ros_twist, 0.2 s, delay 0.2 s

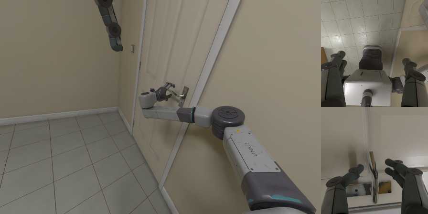R 800 -549 1023, 28 -96 8, 0 8 100, 48, tips 0 -33 145, 12 32 147, -12 32 147. L 489 -32 1251, 0 0 -100, 0 -100 0, 126, tips 0 75 145, 12 -74 147, -12 -74 147. Camera 281 -56 1253, 68 -57 -46, -54 -82 21

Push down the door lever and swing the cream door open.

right_twist: {linear: {x: 0.012, y: -0.046, z: -0.044}, angular: {x: -0.01, y: 0.17, z: 0.00}}
right_gripper: {position: 0.017}
right_thumb: {thumb_x: 0.000, thumb_y: 0.012, thumb_z: 0.000}
right_index: {index_x: 0.000, index_y: -0.011, index_z: 0.000}
right_middle: {middle_x: 0.000, middle_y: -0.011, middle_z: 0.000}
left_twist: {linear: {x: 0.000, y: 0.000, z: 0.000}, angular: {x: 0.00, y: 0.00, z: 0.00}}
left_gripper: {position: 0.126}
left_thumb: {thumb_x: 0.000, thumb_y: 0.000, thumb_z: 0.000}
left_index: {index_x: 0.000, index_y: 0.000, index_z: 0.000}
left_middle: {middle_x: 0.000, middle_y: 0.000, middle_z: 0.000}
